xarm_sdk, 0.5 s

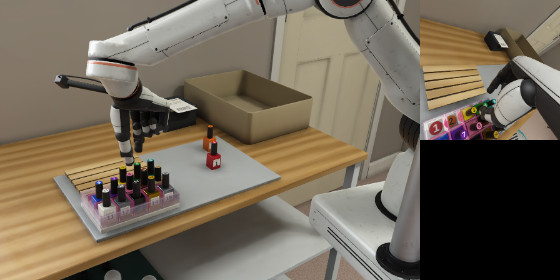R 418 524 127, 3 -2 -100, 83 -55 4, 22, tips 21 36 176, 22 97 178, 9 62 100, -14 57 88, -31 56 80. Camera -488 717 593, 83 -35 -43, -37 -93 4
arm.set_servo_cartesian([417.9, 524.3, 127.0, 177.8, -0.2, 56.6])
arm.set_gripper_position(136)
arm.move_thumb(21.0, 36.0, 176.1)
arm.move_index(21.8, 96.8, 178.2)
arm.move_middle(9.1, 61.7, 100.3)
arm.move_ring(-14.0, 57.1, 88.2)
arm.move_little(-30.6, 56.2, 80.4)

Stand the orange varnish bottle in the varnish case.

arm.set_servo_cartesian([480.5, 428.4, 129.1, 178.7, -0.5, 56.7])
arm.set_gripper_position(138)
arm.move_thumb(21.1, 35.8, 176.2)
arm.move_index(21.7, 96.3, 178.1)
arm.move_middle(8.4, 62.1, 105.2)
arm.move_ring(-13.9, 56.9, 93.5)
arm.move_little(-30.2, 55.1, 84.5)
